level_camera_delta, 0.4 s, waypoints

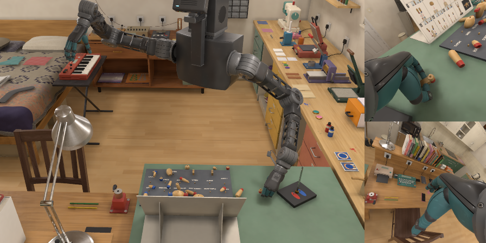R -488 577 1558, 0 100 0, -52 0 -85, 96, tips 15 -12 123, 21 106 124, 4 106 125, -13 107 122. L 394 1168 1228, -23 97 10, 46 1 89, 6, tips 17 -29 107, 19 -56 109, 6 -43 68, -10 -41 60. Base. Camera 1186, 0 52 85, 100 0 0

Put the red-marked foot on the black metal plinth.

L500487500500500500494t500498498i501505497m500499497r500499497 B500500500
